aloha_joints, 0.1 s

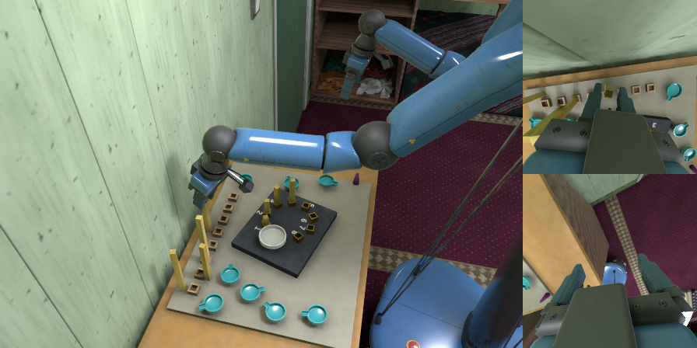R joints -2 10 103 0 -103 2, 523 -200 153, 17 0 -98, 0 -100 0, 94. L joints 21 36 57 9 -76 -27, 683 412 137, 34 -3 -94, -9 -100 0, 29. Torso joints 830. Camera 175 1003 935, 36 -63 -69, -88 -47 -3
[0.368, 0.635, 0.999, 0.157, -1.320, -0.469, 0.31, -0.036, 0.170, 1.803, -0.003, -1.798, 0.031, 1.00, 0.830]

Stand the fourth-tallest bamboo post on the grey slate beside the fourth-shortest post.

[0.368, 0.640, 0.942, 0.161, -1.269, -0.484, 0.31, -0.036, 0.170, 1.803, -0.003, -1.798, 0.031, 1.00, 0.830]
